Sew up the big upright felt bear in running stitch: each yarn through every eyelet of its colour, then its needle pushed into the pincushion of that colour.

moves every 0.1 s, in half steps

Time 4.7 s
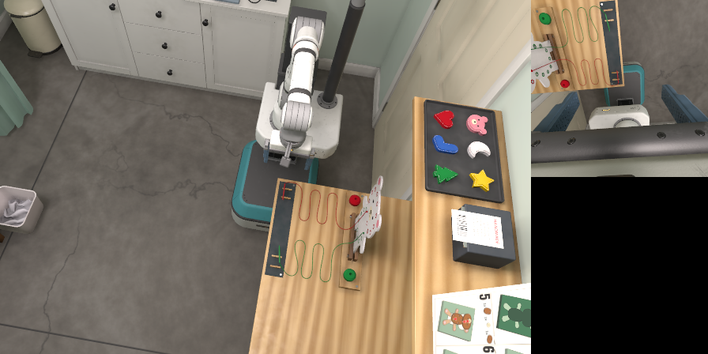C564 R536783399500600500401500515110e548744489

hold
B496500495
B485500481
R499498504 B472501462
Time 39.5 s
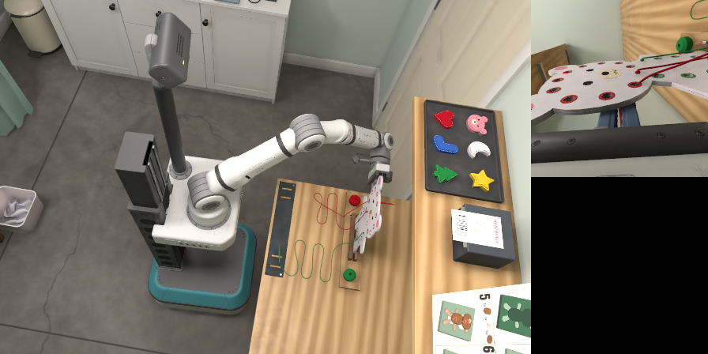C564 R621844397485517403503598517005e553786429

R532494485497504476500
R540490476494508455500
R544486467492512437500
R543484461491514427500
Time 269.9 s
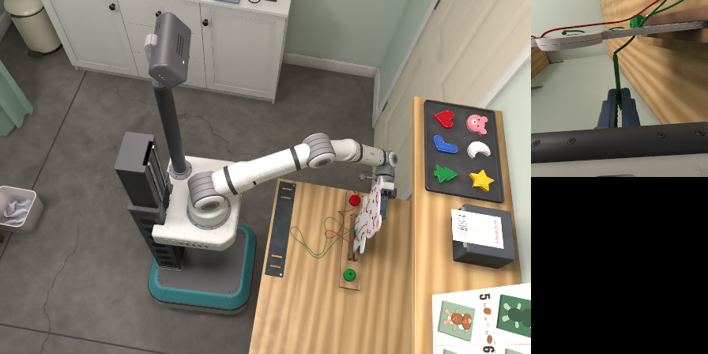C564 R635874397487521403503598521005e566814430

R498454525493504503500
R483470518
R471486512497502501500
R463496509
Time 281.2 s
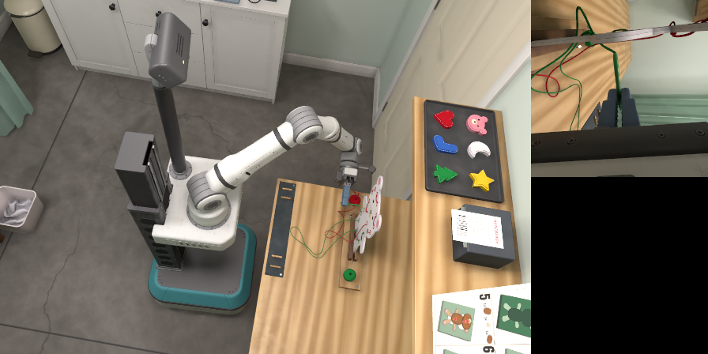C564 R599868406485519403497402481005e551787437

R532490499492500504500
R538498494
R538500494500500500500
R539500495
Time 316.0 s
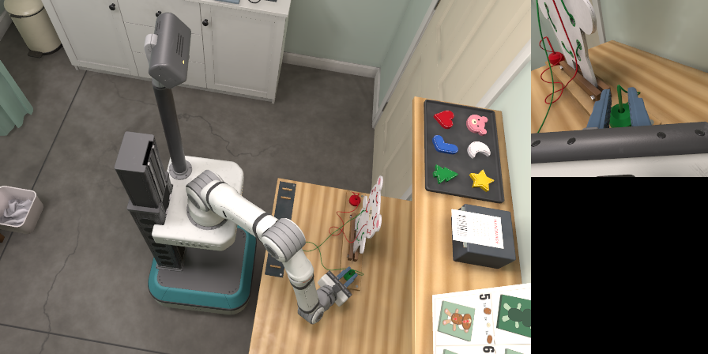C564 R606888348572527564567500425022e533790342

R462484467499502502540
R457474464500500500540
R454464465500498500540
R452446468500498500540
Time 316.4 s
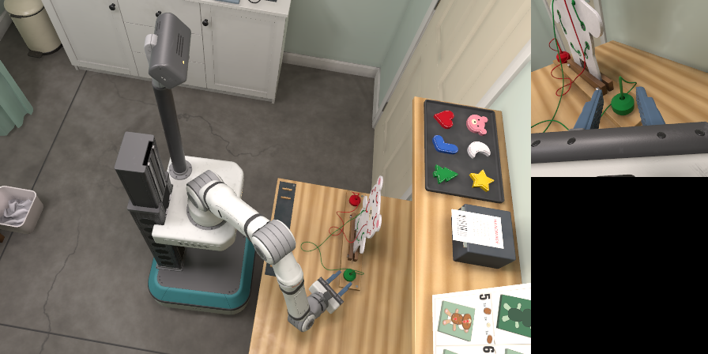C564 R597881341572528564567500425048e526785339

R451430472500500500540
R449424476500500500540
R452424475500500500540
R452424475500500500540
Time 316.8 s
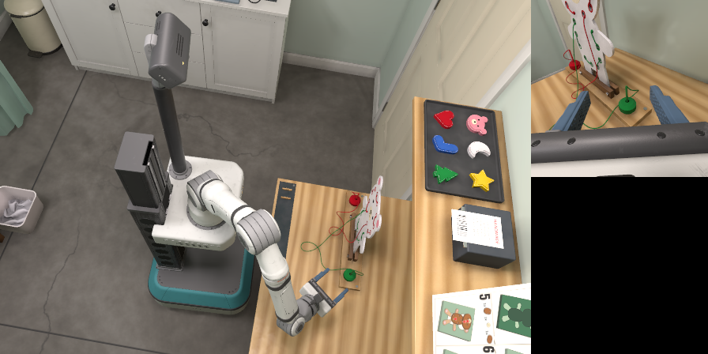C564 R586866335572528564566500425084e515774342

R455428477
R460438481
R469450484
R479466488
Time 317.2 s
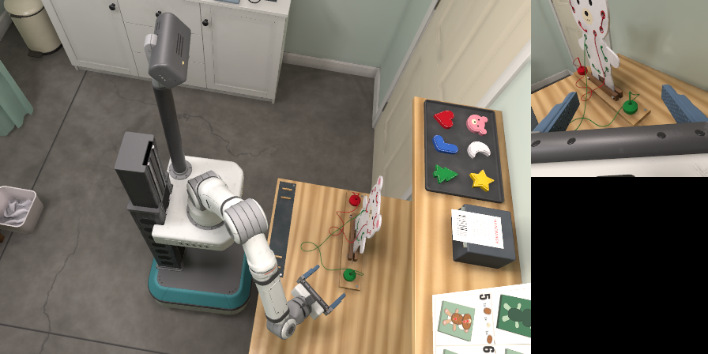C564 R579853332572528563566500425110e507767346

R489480495
R495494497
hold
R500500500
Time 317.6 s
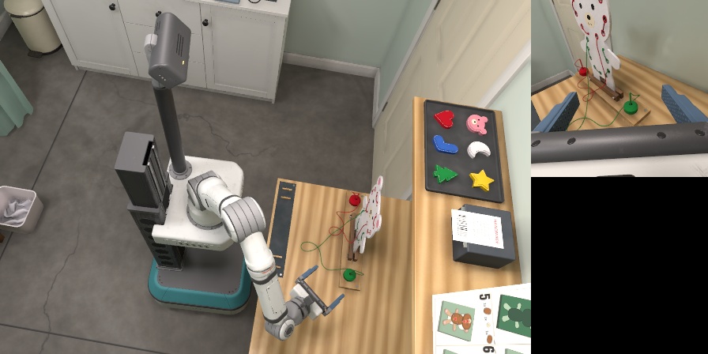C564 R578852331572528564566500425110e505765347

hold
hold
hold
hold
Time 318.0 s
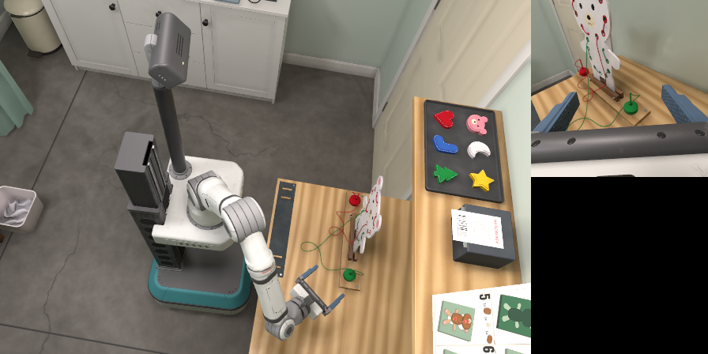C564 R578852331572528564566500425110e505765347

hold
hold
hold
hold
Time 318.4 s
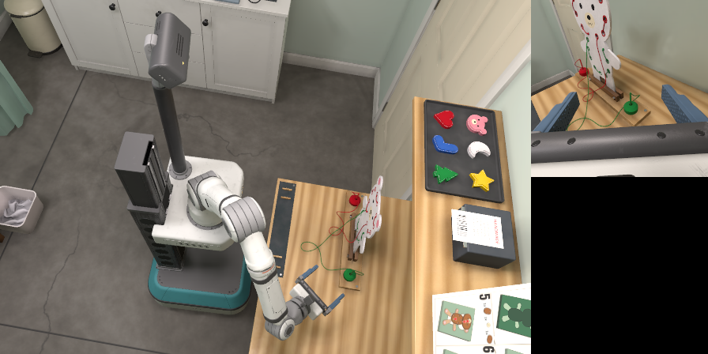C564 R578852331572528564566500425110e505765347

done
